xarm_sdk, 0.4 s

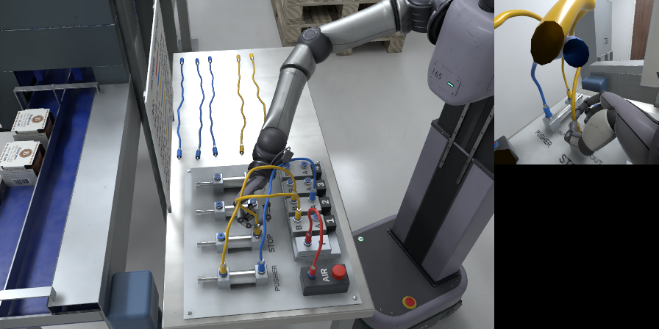R 631 69 76, 6 85 -53, 100 -7 0, 0, tips 14 29 90, 16 46 93, 5 38 53, -8 36 48. Base. Camera 892 588 893, -29 -62 -73, -91 42 -1
arm.set_servo_cartesian([631.3, 69.0, 76.1, -179.9, -58.0, 86.0])
arm.set_gripper_position(0)
arm.move_thumb(13.6, 29.2, 90.4)
arm.move_index(16.5, 45.5, 92.6)
arm.move_middle(5.4, 37.8, 53.2)
arm.move_ring(-8.1, 36.1, 47.7)
base.move(0.0, 0.0, 0.0)

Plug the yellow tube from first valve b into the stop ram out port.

arm.set_servo_cartesian([630.8, 70.0, 74.5, -180.1, -58.0, 86.2])
arm.set_gripper_position(62)
arm.move_thumb(14.3, 23.5, 90.7)
arm.move_index(15.3, 54.7, 91.8)
arm.move_middle(5.5, 35.8, 60.1)
arm.move_ring(-8.1, 34.1, 53.1)
base.move(0.0, 0.1, 0.0)
